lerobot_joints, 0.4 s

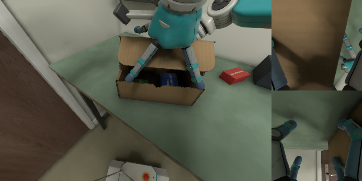R joints 60 27 -62 59 104 -58 -111, 545 -47 846, -2 66 -75, -72 51 47, 101, tips 0 -56 123, 58 0 123, 0 58 123, -56 0 123. L joints 83 17 -81 105 -120 90 151, 390 -25 930, 37 0 -93, 65 71 26, 126, tips 0 105 99, 105 0 99, 0 -105 99, -104 0 100. Torso joints 474. Base. Head 8 48. Camera 155 11 1065, 66 9 -74, 14 -99 0
{"right_j1.pos": 60.1, "right_j2.pos": 27.2, "right_j3.pos": -61.7, "right_j4.pos": 58.8, "right_j5.pos": 104.2, "right_j6.pos": -57.6, "right_j7.pos": -111.1, "right_grip.pos": 80, "right_thumb_x.pos": 0.0, "right_thumb_y.pos": -56.3, "right_thumb_z.pos": 123.2, "right_index_x.pos": 57.7, "right_index_y.pos": 0.0, "right_index_z.pos": 122.7, "right_middle_x.pos": 0.0, "right_middle_y.pos": 58.1, "right_middle_z.pos": 122.9, "right_ring_x.pos": -56.4, "right_ring_y.pos": 0.0, "right_ring_z.pos": 123.3, "left_j1.pos": 83.4, "left_j2.pos": 16.9, "left_j3.pos": -81.2, "left_j4.pos": 105.2, "left_j5.pos": -120.4, "left_j6.pos": 89.8, "left_j7.pos": 150.9, "left_grip.pos": 100, "left_thumb_x.pos": 0.0, "left_thumb_y.pos": 105.0, "left_thumb_z.pos": 98.9, "left_index_x.pos": 104.8, "left_index_y.pos": 0.0, "left_index_z.pos": 99.2, "left_middle_x.pos": 0.0, "left_middle_y.pos": -104.8, "left_middle_z.pos": 99.2, "left_ring_x.pos": -103.9, "left_ring_y.pos": 0.0, "left_ring_z.pos": 100.4, "t1.pos": 474.1, "forward.pos": 0.0, "left.pos": 0.0, "turn_left.pos": 0.0, "pan.pos": 8.0, "tilt.pos": 48.0}

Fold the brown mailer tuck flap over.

{"right_j1.pos": 60.0, "right_j2.pos": 27.2, "right_j3.pos": -61.9, "right_j4.pos": 59.3, "right_j5.pos": 104.1, "right_j6.pos": -57.5, "right_j7.pos": -110.9, "right_grip.pos": 84, "right_thumb_x.pos": 0.0, "right_thumb_y.pos": -56.4, "right_thumb_z.pos": 123.1, "right_index_x.pos": 59.4, "right_index_y.pos": 0.0, "right_index_z.pos": 122.7, "right_middle_x.pos": 0.0, "right_middle_y.pos": 62.2, "right_middle_z.pos": 121.9, "right_ring_x.pos": -56.7, "right_ring_y.pos": 0.0, "right_ring_z.pos": 123.3, "left_j1.pos": 84.6, "left_j2.pos": 15.9, "left_j3.pos": -86.9, "left_j4.pos": 107.6, "left_j5.pos": -132.8, "left_j6.pos": 91.8, "left_j7.pos": 156.9, "left_grip.pos": 100, "left_thumb_x.pos": 0.0, "left_thumb_y.pos": 104.9, "left_thumb_z.pos": 99.5, "left_index_x.pos": 108.8, "left_index_y.pos": 0.0, "left_index_z.pos": 93.2, "left_middle_x.pos": 0.0, "left_middle_y.pos": -108.3, "left_middle_z.pos": 93.7, "left_ring_x.pos": -105.4, "left_ring_y.pos": 0.0, "left_ring_z.pos": 99.1, "t1.pos": 474.1, "forward.pos": -0.2, "left.pos": 0.0, "turn_left.pos": 0.0, "pan.pos": 8.1, "tilt.pos": 47.9}
